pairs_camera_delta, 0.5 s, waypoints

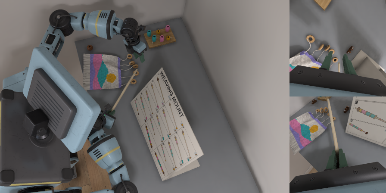R -162 74 1499, 32 -26 91, 88 44 -19, 9. L -26 -195 1564, 21 55 81, 69 51 -52, 33. Base. Camera 1440, 3 -43 -90

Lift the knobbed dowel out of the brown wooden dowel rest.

R: position x=-9 y=+9 z=+1 rotation rx=+0.0 ry=-0.6 rz=-1.2 grip=-9 | L: position x=+47 y=-99 z=+62 rotation rx=+20.7 ry=+8.9 rz=-4.0 | base forward=+0 left=+0 turn_left=+0.0
